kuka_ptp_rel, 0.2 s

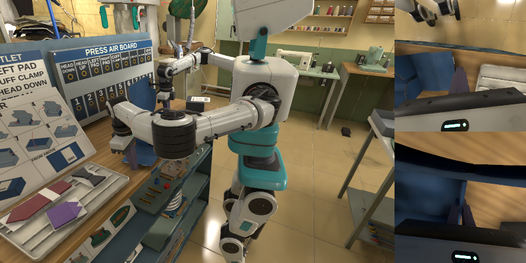R joints 98 32 -102 98 -84 82 -114, 468 -131 26, 0 0 -100, -3 -100 0, 9. L joints 96 54 -102 97 -81 78 -139, 478 258 15, -1 -12 -99, 2 99 -12, 0. Torso joints 396. Base. Camera 142 832 525, 14 -86 -49, -98 -18 3

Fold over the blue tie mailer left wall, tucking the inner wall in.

R: GRIP(0.0)
L: PTP_REL {A1 -0.15, A2 -0.52, A3 0.53, A4 0.09, A5 0.50, A6 -0.15, A7 1.06}
L: GRIP(0.2)
